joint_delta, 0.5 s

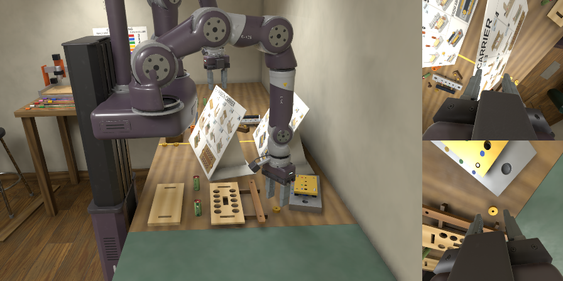R joints -14 62 24 93 12 1 -33, 393 -108 913, 0 0 -100, 57 -82 0, 48. L joints 44 -2 32 129 4 20 -119, 230 348 1168, 1 -2 -100, -95 -32 -1, 47. Torso joints 933. Base. Camera 188 -994 1488, 0 92 -39, 100 -2 -3

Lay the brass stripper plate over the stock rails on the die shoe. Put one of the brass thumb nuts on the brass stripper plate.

R500497508495502500498500 L783617566446489372315500 B500500500
